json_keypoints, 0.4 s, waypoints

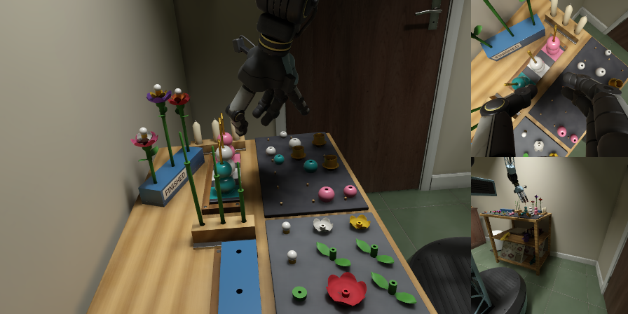R 703 206 967, 30 -26 -92, -65 -76 0, 46, tips 0 -36 176, 30 33 178, 0 34 178, -30 123 159. Base. Camera 573 910 1252, 22 -86 -46, -97 -20 -10
{"arm": {"points": [666.4, 237.1, 1077.0, 724.2, 230.9, 967.0, 681.0, 181.0, 966.9], "thumb": [0.0, -35.5, 176.0], "index": [30.3, 33.5, 177.8], "middle": [0.0, 33.8, 178.1], "ring": [-30.3, 123.0, 158.6]}, "base": [0.0, 0.0, 0.000]}

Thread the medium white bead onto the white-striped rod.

{"arm": {"points": [617.7, 108.0, 1018.8, 672.1, 108.5, 906.7, 631.5, 55.4, 906.7], "thumb": [0.0, -35.4, 175.9], "index": [30.3, 33.6, 177.8], "middle": [0.0, 34.5, 177.8], "ring": [-30.3, 125.1, 156.5]}}
